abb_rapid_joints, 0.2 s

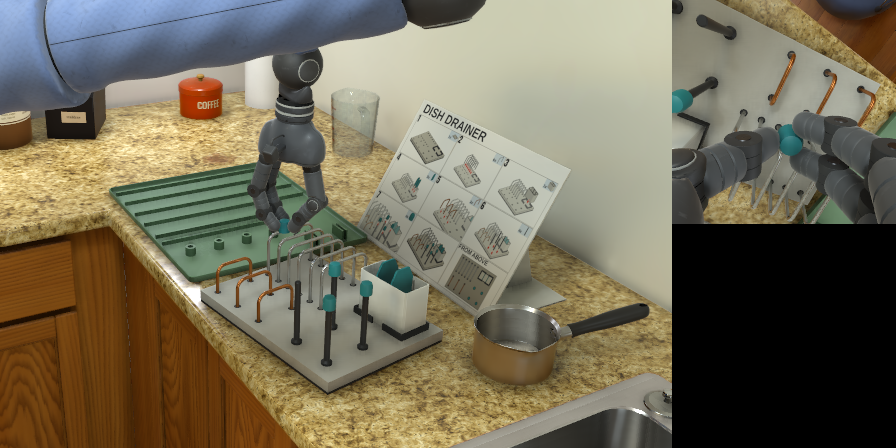R joints 118 57 -124 127 -71 7 58, 598 -330 190, 0 5 -100, -14 99 5, 8, tips 0 -14 176, 15 16 178, -15 16 178. Torso joints 844. Base. Camera -488 -1189 839, 74 52 -43, 59 -81 4
MoveAbsJ [117.9,56.8,-124.3,126.7,-70.6,6.7,58.3], vmax, fine, tool0;
g_MoveTo 7.5;
Set_thumb [0.0,-14.4,176.3];
Set_index [15.2,15.6,177.5];
Set_middle [-15.2,15.7,178.3];
Set_torso [843.7];
Set_base [0.0,0.0,0.0];

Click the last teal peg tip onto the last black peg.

MoveAbsJ [120.5,62.5,-125.1,129.2,-73.6,7.0,63.7], vmax, fine, tool0;
g_MoveTo 0.0;
Set_thumb [0.0,-7.0,173.4];
Set_index [15.2,11.4,175.3];
Set_middle [-15.2,9.5,175.7];
